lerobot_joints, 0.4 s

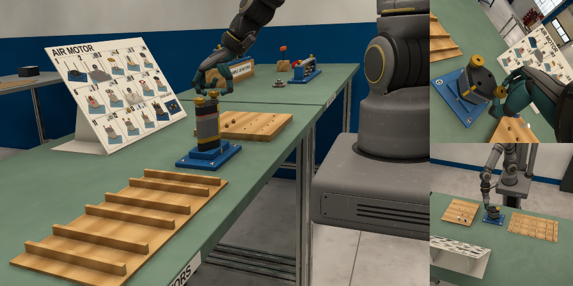R joints 56 2 37 125 39 27 -62, 453 -67 132, -1 0 -100, 98 21 -1, 18, tips 14 18 91, 14 61 91, 5 36 62. Torso joints 562. Base. Camera 50 783 306, 41 -86 -29, -91 -42 -5
{"j1.pos": 55.7, "j2.pos": 1.9, "j3.pos": 37.1, "j4.pos": 124.6, "j5.pos": 38.5, "j6.pos": 27.2, "j7.pos": -61.5, "grip.pos": 23, "thumb_x.pos": 13.9, "thumb_y.pos": 17.6, "thumb_z.pos": 90.9, "index_x.pos": 13.8, "index_y.pos": 61.0, "index_z.pos": 91.1, "middle_x.pos": 4.7, "middle_y.pos": 36.3, "middle_z.pos": 62.1, "t1.pos": 561.7, "forward.pos": 0.0, "left.pos": 0.0, "turn_left.pos": 0.0}

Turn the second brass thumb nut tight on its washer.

{"j1.pos": 56.6, "j2.pos": 23.7, "j3.pos": 38.0, "j4.pos": 101.4, "j5.pos": 26.2, "j6.pos": 61.2, "j7.pos": -102.0, "grip.pos": 23, "thumb_x.pos": 13.9, "thumb_y.pos": 17.7, "thumb_z.pos": 90.9, "index_x.pos": 13.8, "index_y.pos": 61.1, "index_z.pos": 91.1, "middle_x.pos": 4.7, "middle_y.pos": 36.3, "middle_z.pos": 62.2, "t1.pos": 561.6, "forward.pos": 0.0, "left.pos": 0.0, "turn_left.pos": 0.0}
